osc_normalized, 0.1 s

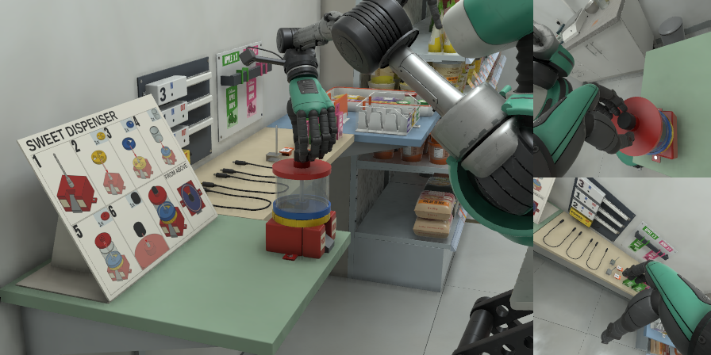R 406 -437 394, 0 0 -100, 100 0 0, 96, tips 15 -12 123, 21 106 124, 4 106 125, -13 107 122, -28 104 102. L 481 28 192, 0 0 -100, 63 -77 0, 38, tips 14 -21 124, 22 -73 126, 4 -74 125, -13 -73 122, -28 -75 109. Base. Camera -22 1174 539, 43 -85 -30, -89 -45 -1

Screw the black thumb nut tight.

[0.000, 0.000, 0.000, 0.000, 0.000, 0.000, -1.00, 0.000, 0.000, 0.000, 0.000, 0.000, 0.000, 0.000, 0.000, 0.000, 0.000, 0.000, 0.000, 0.000, 0.000, 0.000, -0.005, 0.004, 0.051, 0.001, 0.001, 0.013, -0.13, 0.003, 0.021, -0.001, 0.000, -0.024, -0.006, -0.002, -0.023, 0.000, 0.000, -0.021, 0.000, 0.000, -0.027, 0.000, 0.000, 0.000, 0.000]
